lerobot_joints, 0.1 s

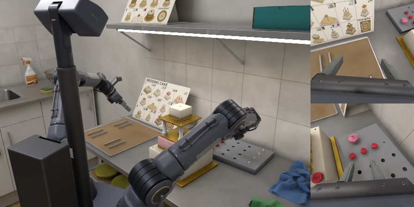R joints 24 52 15 57 13 53 -80, 689 -273 117, 41 55 -73, 80 -60 0, 42. L joints 10 39 -10 62 27 55 -74, 671 310 205, 49 -42 -77, -65 -76 0, 100. Torso joints 531. Base. Camera -572 -590 749, 82 47 -33, 48 -87 -3
{"right_j1.pos": 24.2, "right_j2.pos": 52.0, "right_j3.pos": 15.1, "right_j4.pos": 57.1, "right_j5.pos": 12.6, "right_j6.pos": 52.9, "right_j7.pos": -80.3, "right_grip.pos": 38, "left_j1.pos": 10.2, "left_j2.pos": 39.0, "left_j3.pos": -10.4, "left_j4.pos": 62.0, "left_j5.pos": 27.1, "left_j6.pos": 55.4, "left_j7.pos": -73.9, "left_grip.pos": 91, "t1.pos": 531.4, "forward.pos": 0.0, "left.pos": 0.0, "turn_left.pos": 0.0}

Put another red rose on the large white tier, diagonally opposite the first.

{"right_j1.pos": 18.3, "right_j2.pos": 55.8, "right_j3.pos": 10.6, "right_j4.pos": 53.6, "right_j5.pos": 11.8, "right_j6.pos": 45.6, "right_j7.pos": -69.6, "right_grip.pos": 38, "left_j1.pos": 10.2, "left_j2.pos": 39.1, "left_j3.pos": -10.4, "left_j4.pos": 62.0, "left_j5.pos": 27.1, "left_j6.pos": 55.4, "left_j7.pos": -73.9, "left_grip.pos": 91, "t1.pos": 531.4, "forward.pos": 0.0, "left.pos": 0.1, "turn_left.pos": 0.0}
